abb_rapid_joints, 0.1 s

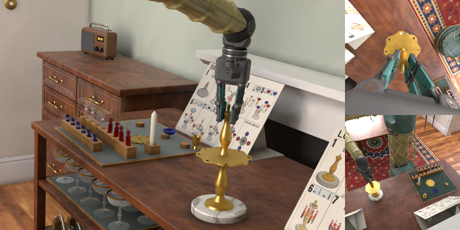R joints 114 65 49 90 101 72 159, 742 -559 278, -1 1 -100, -66 75 1, 22. Torso joints 846. Base. Camera -112 -1728 657, 49 83 -26, 87 -49 7
MoveAbsJ [114.4,65.0,48.6,90.4,101.0,71.6,158.8], vmax, fine, tool0;
g_MoveTo 21.9;
Set_torso [846.1];
Set_base [0.0,0.0,0.0];

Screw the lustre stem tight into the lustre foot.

g_MoveTo 34.1;
